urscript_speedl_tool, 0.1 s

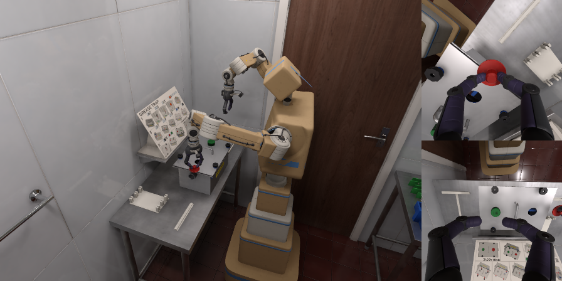R 103 742 1436, 0 100 0, -39 0 -92, 33, tips 0 -25 130, 0 24 130. L -88 934 1160, 0 100 0, -92 0 -38, 15, tips 0 16 145, 0 -16 146. Base. Camera 1173, 0 55 84, 100 0 0

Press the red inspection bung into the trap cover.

speedl(in_tool([0.000, 0.000, 0.000, 0.00, 0.00, 0.00]), a=5) # right
rq_move(189) # right
set_thumb([0.000, 0.000, 0.000]) # right
set_index([0.000, 0.000, 0.000]) # right
speedl(in_tool([-0.177, -0.109, -0.120, 0.00, 0.00, 0.00]), a=5) # left
rq_move(254) # left
set_thumb([0.000, 0.000, 0.000]) # left
set_index([0.000, 0.000, 0.000]) # left
set_base([0.000, 0.000, 0.00])
